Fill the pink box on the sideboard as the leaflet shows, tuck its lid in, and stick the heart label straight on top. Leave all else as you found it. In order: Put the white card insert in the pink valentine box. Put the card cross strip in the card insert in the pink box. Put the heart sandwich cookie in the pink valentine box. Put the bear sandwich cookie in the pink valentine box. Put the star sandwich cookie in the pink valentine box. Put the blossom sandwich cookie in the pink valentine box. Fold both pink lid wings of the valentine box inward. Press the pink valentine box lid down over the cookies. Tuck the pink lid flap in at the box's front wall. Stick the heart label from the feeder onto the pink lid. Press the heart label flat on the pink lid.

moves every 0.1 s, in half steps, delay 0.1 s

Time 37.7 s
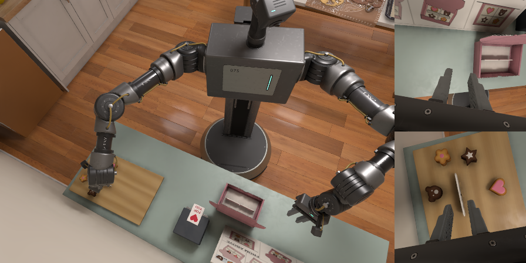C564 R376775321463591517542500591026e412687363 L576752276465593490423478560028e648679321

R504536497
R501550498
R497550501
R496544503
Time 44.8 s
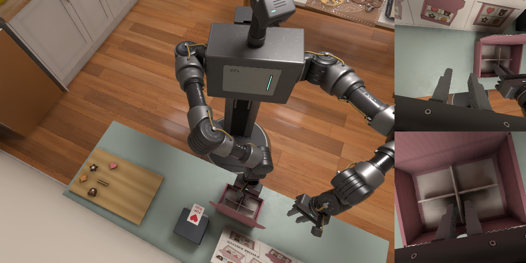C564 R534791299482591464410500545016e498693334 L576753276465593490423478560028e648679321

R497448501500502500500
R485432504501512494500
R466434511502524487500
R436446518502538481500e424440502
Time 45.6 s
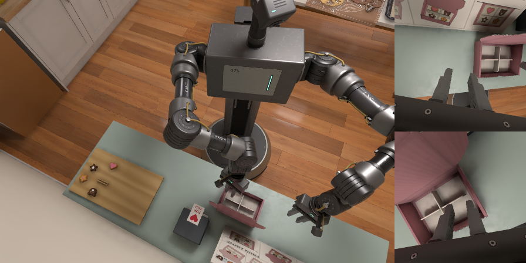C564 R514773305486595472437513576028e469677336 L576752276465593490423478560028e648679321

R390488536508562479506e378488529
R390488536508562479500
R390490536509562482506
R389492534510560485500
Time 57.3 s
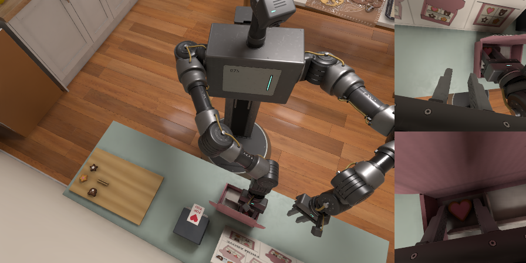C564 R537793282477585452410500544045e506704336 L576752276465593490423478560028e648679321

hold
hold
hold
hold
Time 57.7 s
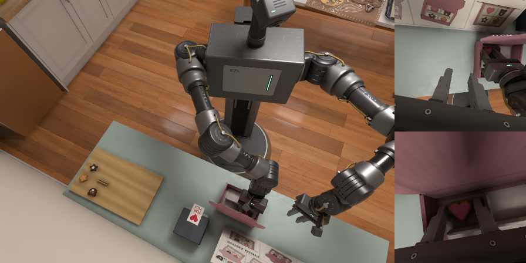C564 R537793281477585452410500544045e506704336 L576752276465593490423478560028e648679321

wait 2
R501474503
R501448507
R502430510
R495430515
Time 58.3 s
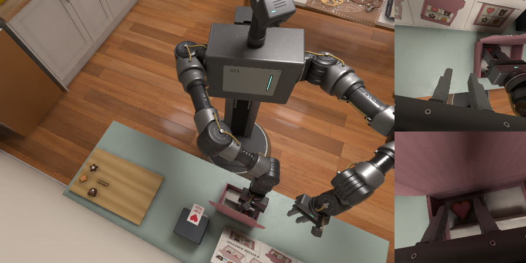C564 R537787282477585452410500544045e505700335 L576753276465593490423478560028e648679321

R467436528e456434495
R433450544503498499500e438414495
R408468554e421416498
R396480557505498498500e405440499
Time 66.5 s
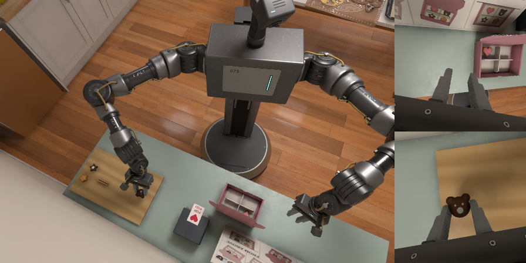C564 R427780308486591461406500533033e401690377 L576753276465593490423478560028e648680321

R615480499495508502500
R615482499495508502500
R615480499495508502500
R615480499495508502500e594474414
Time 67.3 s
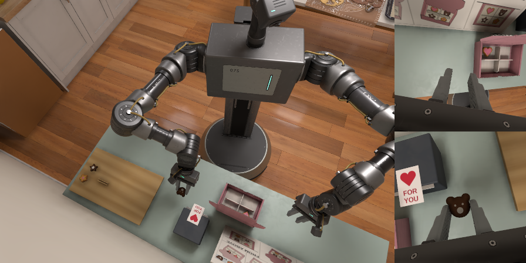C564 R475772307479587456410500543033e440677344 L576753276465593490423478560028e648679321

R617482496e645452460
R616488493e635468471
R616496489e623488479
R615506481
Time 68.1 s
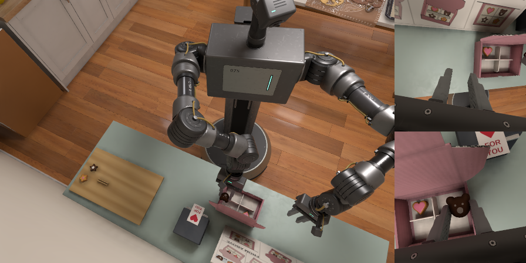C564 R519776298478587456410500544033e487679335 L576753276465593490423478560028e648679321

R514528476
hold
hold
R498500499
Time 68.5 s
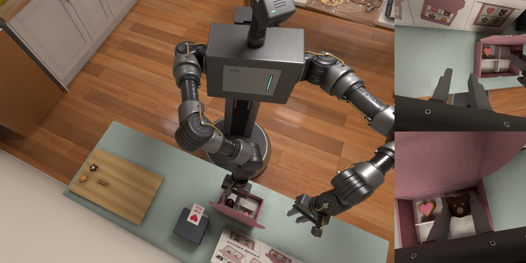C564 R520780295478587455410500544033e489683334 L576752276465593490423478560028e648679321

hold
hold
hold
hold
R497498501
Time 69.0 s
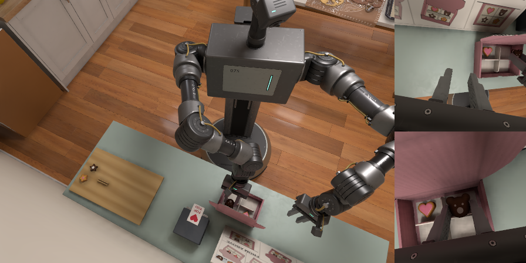C564 R520780295478587455410500544033e489683334 L576753276465593490423478560028e648679321

hold
hold
hold
R498516499
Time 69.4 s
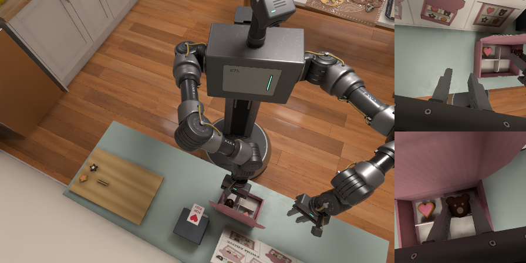C564 R520780295478587455410500544033e488683334 L576753276465593490423478560028e648679321

R495532496500502500500
R496544494
R498544495
R499540497
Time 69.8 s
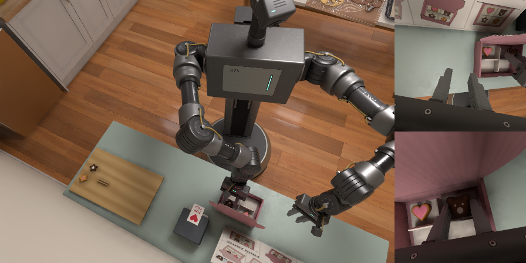C564 R519788293478587455411500545033e489689333 L576753276465593490423478560028e648679321

R500534500
R499526502e495532497
R499516502e490528498
R499510502
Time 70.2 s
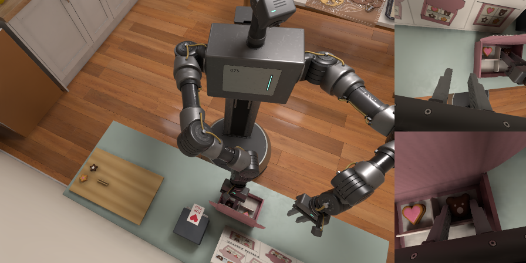C564 R519792293478586455411500545033e488694333 L576752276465593490423478560028e648679321

R499510502500500500510
R499510502500500500505
hold
hold
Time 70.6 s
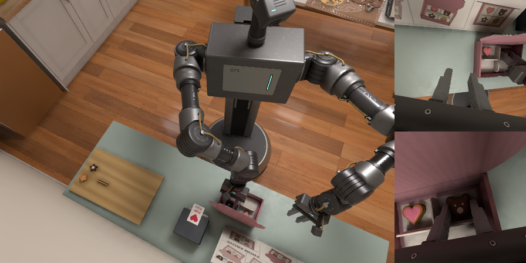C564 R519792293478586455411501545037e488695333 L576752276465593490423478560028e648679321

hold
R501510503502500501500
hold
R500506500
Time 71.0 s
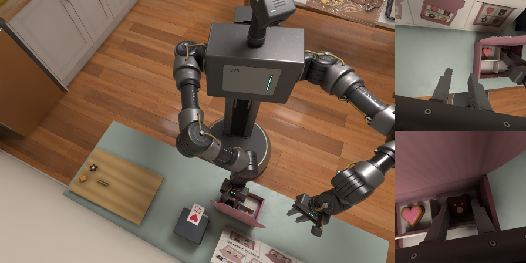C564 R519793294478587455410500545038e488696333 L576753276465593490423478560028e648679321

hold
hold
R501474503
R502448505
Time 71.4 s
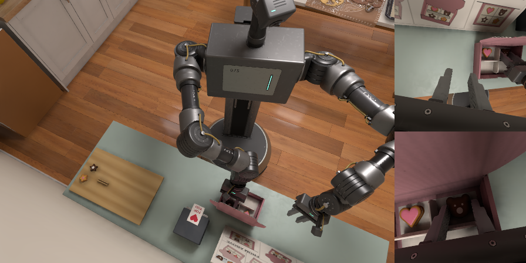C564 R520792294478587455410500545038e488695333 L576753276465593490423478560028e648679321

R499428506
R492428512
R461436521e465432508
R426450531e441424512
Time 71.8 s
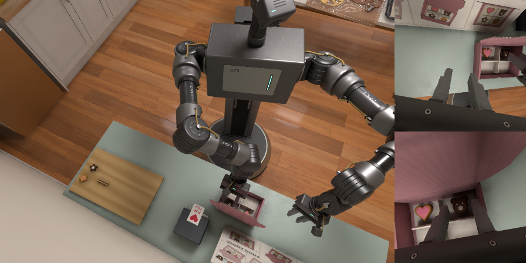C564 R517778296478586455410500544038e484683334 L576752276465593490423478560028e648679321

R399466536e418440514
R390474536500500500504e401458517
R387482537e395472521
R390486536503502499506e392478526
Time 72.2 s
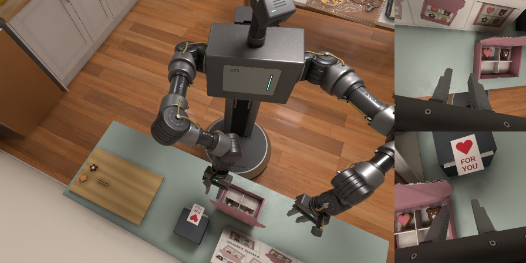C564 R496772304478586454410501544042e465673337 L576753276465593490423478560028e648679321

R393490535506504496500e384484534
R391492535512506494503e375490545
R388496536512506493500e374494556
R388498536512506493503e376496565
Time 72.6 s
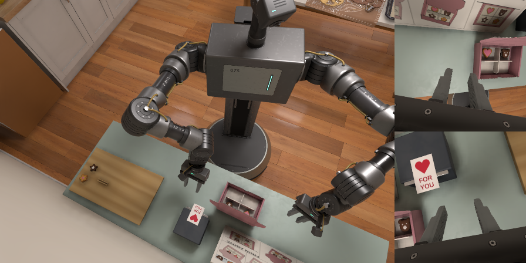C564 R473770311480590461412501547047e440670346 L576753276465593490423478560028e648679321

R388500536512506493500e379508573
R389500534512508493500e379526582
R390502532512508493500e388530587
R388504531514508493505
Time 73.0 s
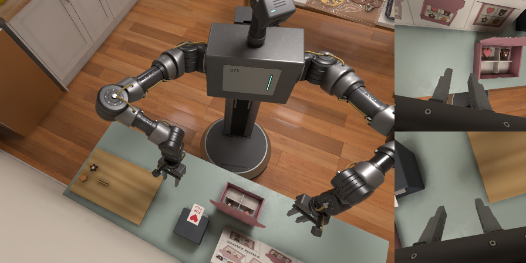C564 R454770317483593468414502551050e422672358 L576753276465593490423478560028e648679321

R389504529512506493500
R389506529512506493500
R387506528512508494500
R388506527512508494500
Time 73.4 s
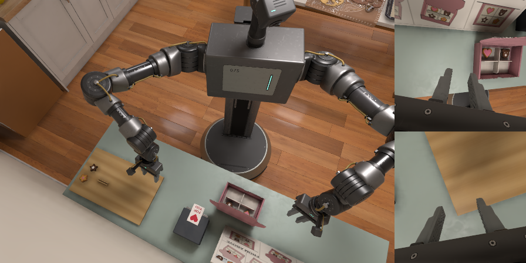C564 R428772324487597478417502556055e401678381 L576752276465593490423478560028e648679321

R388506527511506496500
R388508527508504497500e463536564
R389508525e469532561
R389508525
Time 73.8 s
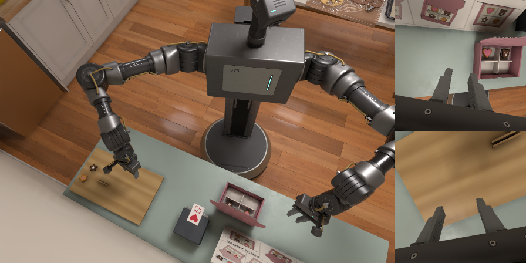C564 R405773330489598485419501558055e393684394 L576753276465593490423478560028e648679321

R387506524
R388506527
R388506527
R388508527
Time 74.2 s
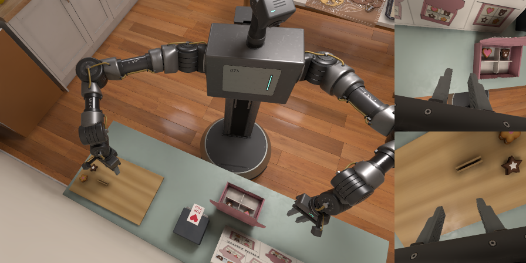C564 R382774335490598484419501558055e390688404 L576752276465593490423478560028e648679321

R389510529
R393510529
R413514525
R435518520
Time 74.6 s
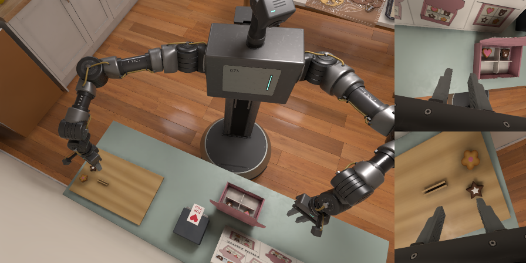C564 R360777341490598484419501558055e389690406 L576752276465593490423478560028e648679321

R466514511
hold
hold
hold
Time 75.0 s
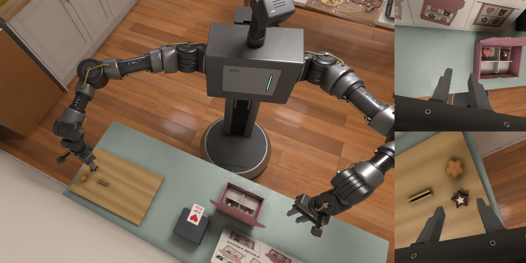C564 R356779342489598484419500558055e389691406 L576752276465593490423478560028e648679321

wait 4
R502500501
hold
hold
hold
R497516496
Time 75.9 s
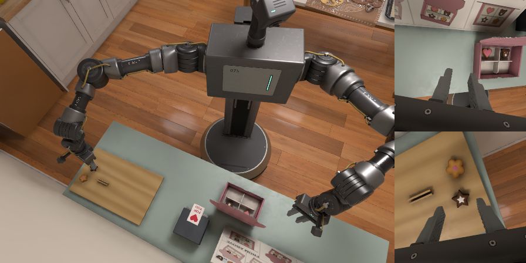C564 R356779342489598484419500558055e389691406 L576752276465593490423478560028e648679321

R496534494
R496548494e506532478
R496550494
R497544496
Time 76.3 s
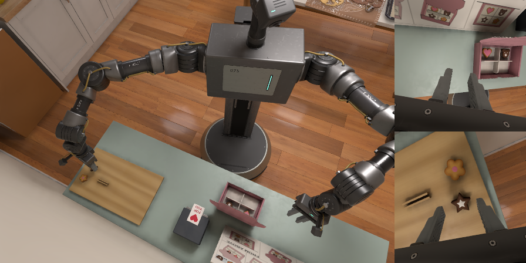C564 R356786341489598485419500558055e390696402 L576752276465593490423478560028e648679321

R499532497500498500500
R500516500
R500504500500500500500
hold
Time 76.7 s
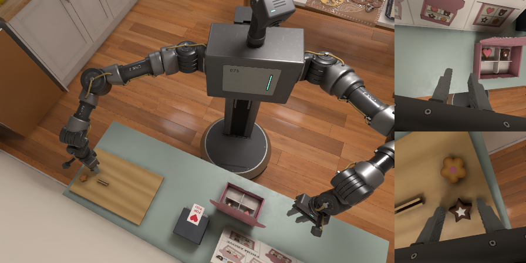C564 R355792341489598485418500558055e390698401 L576752276465593490423478560028e648679321

R500500500500500500496
hold
hold
R500498500500500500496
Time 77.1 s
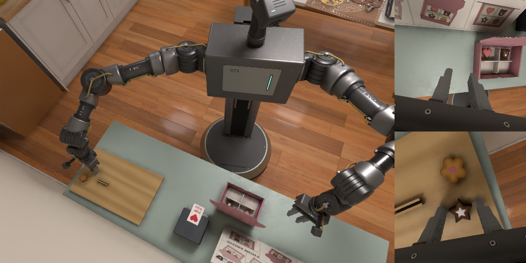C564 R355792341489598485418500558051e390698401 L576752276465593490423478560028e648679321

hold
R502500501500500500496
hold
R500500500500500500496
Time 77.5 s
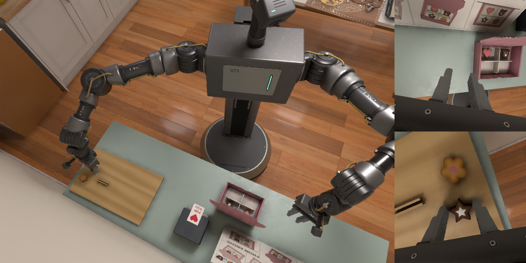C564 R355792341489598485418500558043e390698401 L576752276465593490423478560028e648679321

hold
R500500500500500500496
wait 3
R500500500500500500496
hold
hold
R510474498
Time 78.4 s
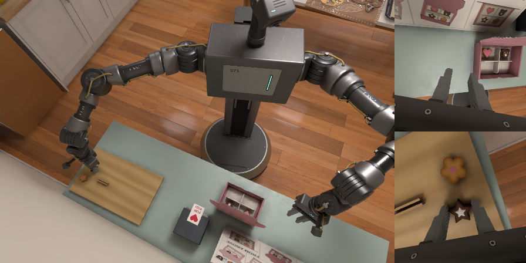C564 R355792341489598485418500558038e390698401 L576752276465593490423478560028e648679321

R525452494
R559450484
R589466476
R605478470
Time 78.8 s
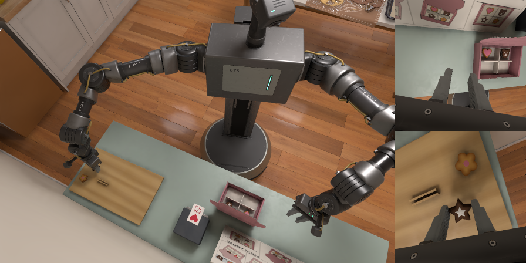C564 R366783338489598484419500558038e389695404 L576752276465593490423478560028e648679321

R608484467498498499500
R610488468497496501500
R609488470497496501500e510488469
R609486470497496501500e513482464
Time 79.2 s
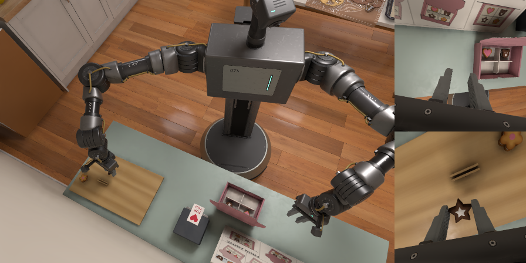C564 R388780331488598483417500556038e390693400 L576752276465593490423478560028e648679321

R610484468
R609486470498496499500
R609486470497496501500
R608488474497496501500
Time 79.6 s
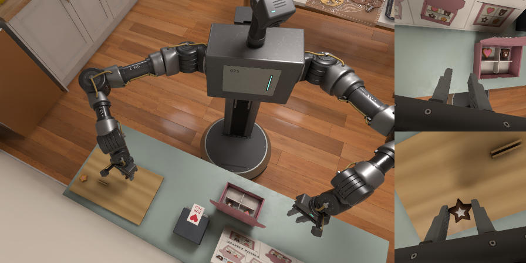C564 R410777325488597480416501554038e394690390 L576753276465593490423478560028e648679321

R608488474497496501500
R610488473e540484428
R610488473497496501500e550484422
R610490473e560470420
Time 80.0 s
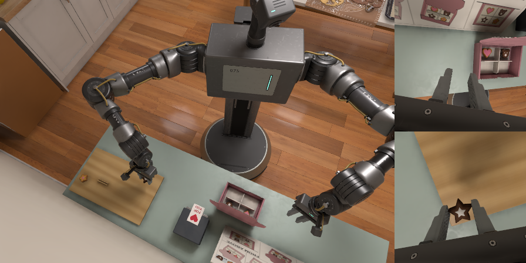C564 R433775319487597478415501553038e403688375 L576752276465593490423478560028e648679321

R611494475497496501500e570470418
R611492475497496501500e575472421
R610494477497496501500
R610494477497496501500e587476428
